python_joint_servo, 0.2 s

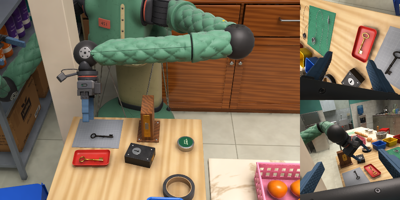R joints 52 21 -10 108 -75 79 -26, 739 -102 320, 2 100 -8, 100 -1 3, 110. L joints 109 45 -98 115 -113 87 -2, 799 187 157, 57 18 -80, -76 -25 -60, 70. Torso joints 449. Camera 1602 700 991, -72 -27 -64, -32 95 -3
right.servo_j([0.909, 0.360, -0.167, 1.882, -1.317, 1.377, -0.454])
right.gripper.move(0.110)
left.servo_j([1.901, 0.792, -1.710, 2.013, -1.974, 1.525, -0.035])
left.gripper.move(0.070)
torso.move(0.449)

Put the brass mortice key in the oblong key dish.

finish()
